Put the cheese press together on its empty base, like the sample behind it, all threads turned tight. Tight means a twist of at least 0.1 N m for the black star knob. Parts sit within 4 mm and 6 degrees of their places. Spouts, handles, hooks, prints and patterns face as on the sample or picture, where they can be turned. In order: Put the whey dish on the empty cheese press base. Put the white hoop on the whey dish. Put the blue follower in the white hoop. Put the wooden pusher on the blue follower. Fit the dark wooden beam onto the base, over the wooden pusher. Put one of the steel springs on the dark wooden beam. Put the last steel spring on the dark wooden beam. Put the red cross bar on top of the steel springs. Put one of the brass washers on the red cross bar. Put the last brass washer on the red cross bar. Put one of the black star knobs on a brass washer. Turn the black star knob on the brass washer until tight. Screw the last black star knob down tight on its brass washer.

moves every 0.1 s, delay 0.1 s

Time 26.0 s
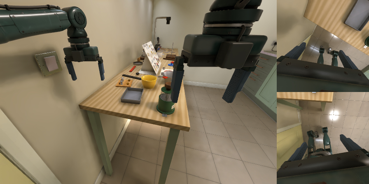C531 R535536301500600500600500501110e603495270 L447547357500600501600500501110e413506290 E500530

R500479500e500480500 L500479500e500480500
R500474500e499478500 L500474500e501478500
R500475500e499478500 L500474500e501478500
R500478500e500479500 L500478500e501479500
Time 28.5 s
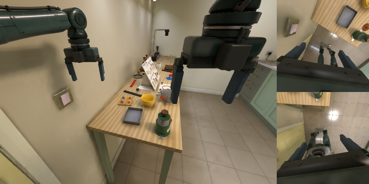C530 R535536301500600500600500501110e603495271 L447548357500600501600500501110e413506291 E500530

E456512
E422521
E394528
E379532
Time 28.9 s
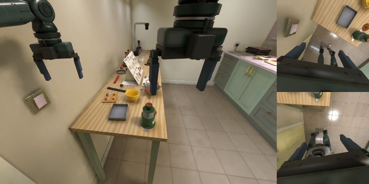C535 R514535308500600500596500528110e587494297 L413546338500600501596500529110e398504265 E484534

E381532
E400527
E433518
hold
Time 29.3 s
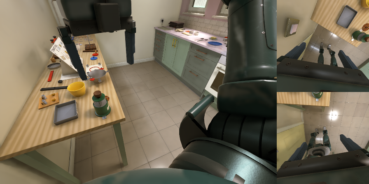C542 R476532306500600500574500567110e547491329 L373543289500600501573500568110e392501216 E458541

hold
hold
hold
hold
hold
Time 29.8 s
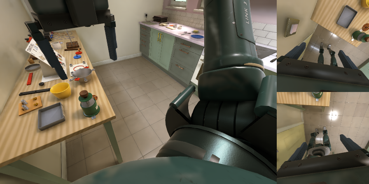C542 R473532305500600500570500571110e542491332 L370543282500600501570500572110e393501211 E455542

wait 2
B501497500
B503494500
B504492500
B505490500
B506488500
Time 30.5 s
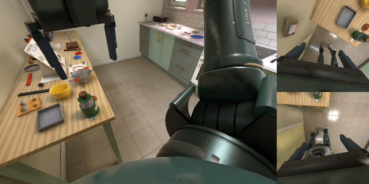C542 R473532305500600500570500571110e542490332 L370543282500600501570500572110e393501212 E455542

B507485500
B508483500
B509481500
B510479499
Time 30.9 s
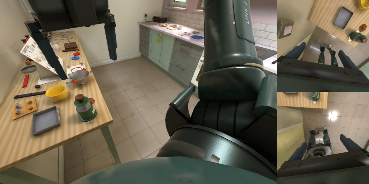C542 R473532305500600500570500571110e542490333 L370543282500600501570500572110e393501212 E455542

B511477499
B513475500
B514473500
B514471500
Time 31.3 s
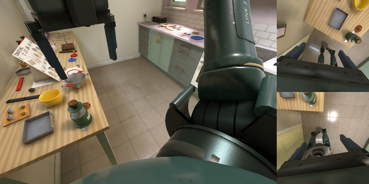C542 R473532305500600500570500571110e542491332 L370543282500600501570500572110e393501211 E455542

B514469500
B515468500
B516467499
B517465499
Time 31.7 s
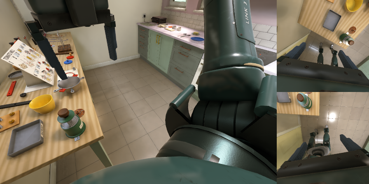C542 R473532305500600500570500571110e543491334 L370543282499600501570500572110e393501213 E455542

B517464500
B518463500
B518462499
B519462499
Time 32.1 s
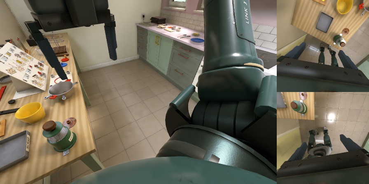C542 R473532305500600500570500571110e543490334 L370543282500600501570500572110e394501214 E455542

B519461500
B519461500
B519461500
B519461499
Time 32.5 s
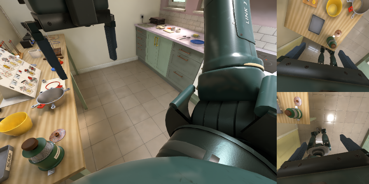C542 R473532305500600500570500571110e543490334 L370543282500600501570500572110e394501214 E455542

B519460499
B519460500
B519461500
B518462500
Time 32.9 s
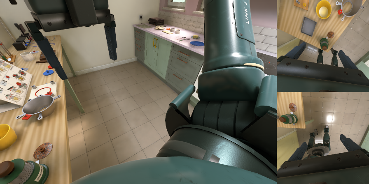C542 R473532305500600500570500571110e543490334 L370543282500600501570500572110e394501214 E455542

B518463499
B518463499
B517464500
B517465500
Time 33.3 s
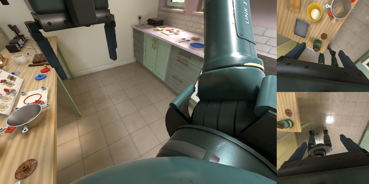C542 R473532305500600500570500571110e543490334 L370543282500600501570500572110e394501213 E455542

B516466500
B516468499
B515469499
B514471500
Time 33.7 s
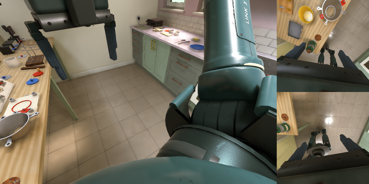C542 R473532305500600500570500571110e543490333 L370543282500600501570500572110e394501213 E455542

B513472500
B512474500
B512476500
B511479500
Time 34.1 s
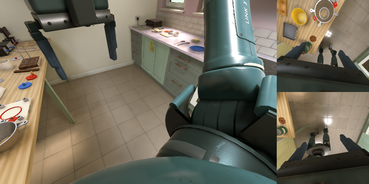C542 R473532305500600500570500571110e542490333 L370543282500600501570500572110e393501213 E455542

B510481499
B508482500
B507484500
B506487500
